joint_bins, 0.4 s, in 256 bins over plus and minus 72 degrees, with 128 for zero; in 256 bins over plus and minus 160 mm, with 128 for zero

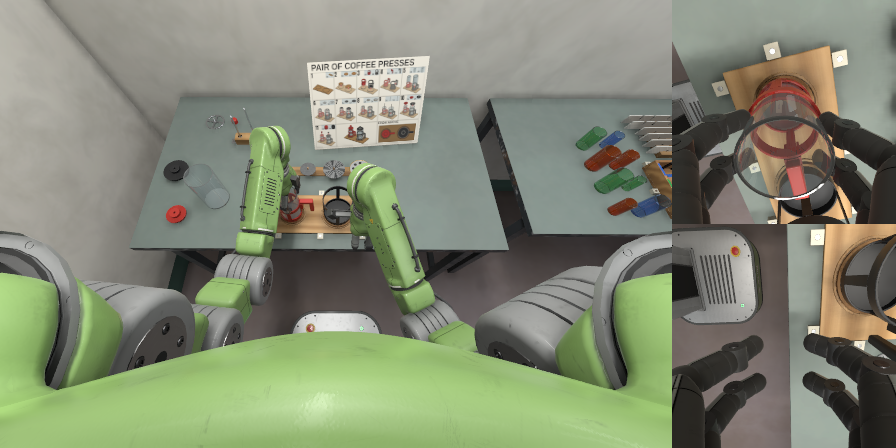R joints -24 -18 33 103 105 165 130, 367 -68 160, 0 0 -100, 100 -1 0, 32, tips 18 -24 146, 18 24 147, -18 24 147, -18 -24 146. L joints -6 2 28 76 128 136 -61, 505 155 118, -1 1 -100, 96 -27 -1, 53, tips 18 35 146, 18 -34 146, -18 -34 146, -18 34 146. Torso joints 826. Base. Head 0 66. Camera 93 0 849, 41 0 -91, 0 -100 0

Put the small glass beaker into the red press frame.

128 128 128 128 128 128 128 65 128 128 128 128 128 128 128 128 128 128 128 128 128 129 126 128 130 125 130 81 128 139 131 127 112 132 127 112 132 127 145 132 128 128 128 128 128 128
